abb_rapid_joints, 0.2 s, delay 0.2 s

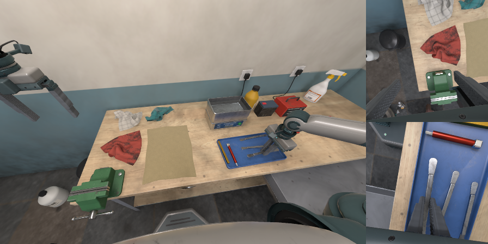R joints 61 87 -86 119 76 -69 -59, 397 -512 957, 0 0 -100, 100 8 0, 12. L joints 121 66 -106 110 -74 97 -137, 513 413 1261, 0 0 -100, 0 -100 0, 128. Torso joints 857. Base. Head -8 48. Camera 132 -12 1580, 66 -9 -75, -14 -99 0
T_ROB_R: MoveAbsJ [60.8,86.7,-86.2,119.2,75.5,-68.7,-59.2], vmax, fine, tool0;
T_ROB_R: g_MoveTo 12.2;
T_ROB_L: MoveAbsJ [121.4,66.3,-106.4,110.4,-74.1,97.3,-136.6], vmax, fine, tool0;
T_ROB_L: g_MoveTo 128.0;
Set_torso [856.5];
Set_base [0.0,0.0,0.0];
Set_head [-8.0,48.1];

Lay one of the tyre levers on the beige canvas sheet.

T_ROB_R: MoveAbsJ [61.6,83.9,-84.9,121.0,75.1,-71.7,-54.9], vmax, fine, tool0;
T_ROB_R: g_MoveTo 0.0;
Set_base [-0.1,0.0,0.0];
